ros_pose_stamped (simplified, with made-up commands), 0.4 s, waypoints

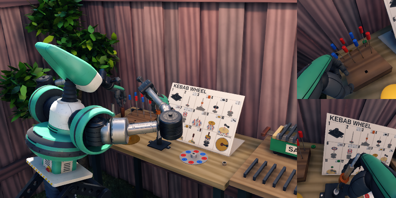R 554 -64 211, 10 33 -94, 97 -25 1, 21, tips 15 27 124, 24 63 125, 7 63 126, -10 43 56, -22 42 51. L 542 242 174, 4 -17 -98, -97 -26 1, 13, tips 15 -27 124, 15 -67 125, 7 -43 74, -10 -40 66, -21 -39 60. Base. Camera -529 -1230 888, 61 70 -36, 74 -67 -5
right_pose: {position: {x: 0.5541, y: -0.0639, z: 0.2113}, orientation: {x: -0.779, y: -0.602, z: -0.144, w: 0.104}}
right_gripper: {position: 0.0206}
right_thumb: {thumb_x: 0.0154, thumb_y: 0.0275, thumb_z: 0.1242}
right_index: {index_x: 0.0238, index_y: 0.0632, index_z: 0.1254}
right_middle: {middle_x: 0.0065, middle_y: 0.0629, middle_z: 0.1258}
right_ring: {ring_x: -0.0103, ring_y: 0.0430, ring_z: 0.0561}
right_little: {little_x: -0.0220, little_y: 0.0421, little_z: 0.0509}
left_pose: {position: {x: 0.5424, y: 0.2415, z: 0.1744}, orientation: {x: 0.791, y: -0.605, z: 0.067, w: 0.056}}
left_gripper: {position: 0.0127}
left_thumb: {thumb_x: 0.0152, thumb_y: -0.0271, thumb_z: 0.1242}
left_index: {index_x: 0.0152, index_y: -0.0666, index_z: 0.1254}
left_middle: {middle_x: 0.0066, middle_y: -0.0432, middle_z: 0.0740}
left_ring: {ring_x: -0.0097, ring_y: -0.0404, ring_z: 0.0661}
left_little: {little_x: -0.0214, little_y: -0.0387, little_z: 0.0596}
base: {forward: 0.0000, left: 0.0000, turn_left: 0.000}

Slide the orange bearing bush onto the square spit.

right_pose: {position: {x: 0.5530, y: -0.0643, z: 0.1122}, orientation: {x: -0.779, y: -0.601, z: -0.144, w: 0.104}}
right_gripper: {position: 0.0052}
right_thumb: {thumb_x: 0.0161, thumb_y: 0.0356, thumb_z: 0.1222}
right_index: {index_x: 0.0232, index_y: 0.0597, index_z: 0.1244}
right_middle: {middle_x: 0.0064, middle_y: 0.0586, middle_z: 0.1242}
right_ring: {ring_x: -0.0104, ring_y: 0.0433, ring_z: 0.0560}
right_little: {little_x: -0.0216, little_y: 0.0419, little_z: 0.0511}
left_pose: {position: {x: 0.5423, y: 0.2417, z: 0.1746}, orientation: {x: 0.791, y: -0.605, z: 0.067, w: 0.056}}
left_gripper: {position: 0.0126}
left_thumb: {thumb_x: 0.0152, thumb_y: -0.0272, thumb_z: 0.1242}
left_index: {index_x: 0.0148, index_y: -0.0670, index_z: 0.1252}
left_middle: {middle_x: 0.0065, middle_y: -0.0433, middle_z: 0.0742}
left_ring: {ring_x: -0.0097, ring_y: -0.0404, ring_z: 0.0656}
left_little: {little_x: -0.0212, little_y: -0.0386, little_z: 0.0595}
base: {forward: 0.0000, left: -0.0001, turn_left: 0.000}
